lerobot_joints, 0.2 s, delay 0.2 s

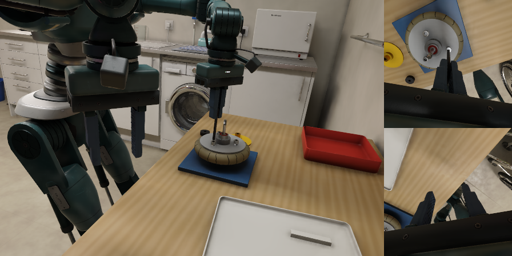R joints 72 96 -77 125 -92 85 -100, 307 -410 182, 0 0 -100, -77 -64 1, 49. L joints 87 -4 -96 77 -91 83 -145, 426 -101 152, -1 -1 -100, -71 -70 1, 5. Torso joints 437. Base. Camera 463 -737 371, -14 91 -38, 98 17 6
{"right_j1.pos": 71.7, "right_j2.pos": 96.2, "right_j3.pos": -77.4, "right_j4.pos": 125.4, "right_j5.pos": -91.7, "right_j6.pos": 84.7, "right_j7.pos": -100.0, "right_grip.pos": 44, "left_j1.pos": 87.1, "left_j2.pos": -3.5, "left_j3.pos": -96.1, "left_j4.pos": 76.6, "left_j5.pos": -90.9, "left_j6.pos": 83.4, "left_j7.pos": -145.2, "left_grip.pos": 5, "t1.pos": 436.9, "forward.pos": 0.0, "left.pos": 0.0, "turn_left.pos": 0.0}

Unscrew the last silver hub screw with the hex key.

{"right_j1.pos": 71.7, "right_j2.pos": 96.2, "right_j3.pos": -77.4, "right_j4.pos": 125.4, "right_j5.pos": -91.7, "right_j6.pos": 84.7, "right_j7.pos": -100.0, "right_grip.pos": 44, "left_j1.pos": 87.0, "left_j2.pos": -3.3, "left_j3.pos": -96.3, "left_j4.pos": 77.1, "left_j5.pos": -91.4, "left_j6.pos": 82.9, "left_j7.pos": -145.5, "left_grip.pos": 0, "t1.pos": 436.9, "forward.pos": 0.1, "left.pos": 0.0, "turn_left.pos": 0.0}
